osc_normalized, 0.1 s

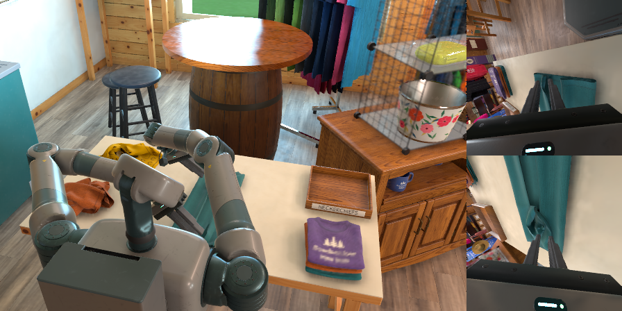R 718 60 60, 29 -60 -75, 23 80 -55, 20. L 413 -7 41, -1 -70 -72, 0 72 -70, 21. Base. Camera -588 -347 1045, 82 18 -55, 23 -97 2

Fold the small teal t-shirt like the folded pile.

[-0.006, -0.033, 0.057, 0.069, 0.031, 0.022, 0.65, 0.017, 0.077, 0.049, 0.059, 0.001, 0.002, 0.64, 0.000, 0.000, 0.000]
